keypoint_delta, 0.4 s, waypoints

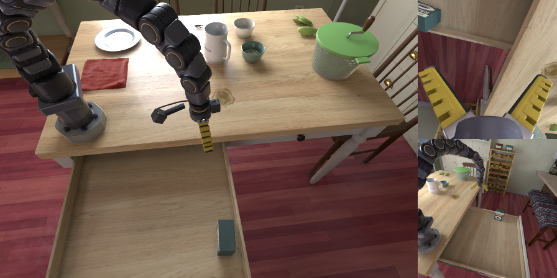R -13 467 330, 5 100 1, -25 1 97, 88. Camera 804, 1 84 54, 100 -1 0

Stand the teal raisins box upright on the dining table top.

R535548479496477462432505420
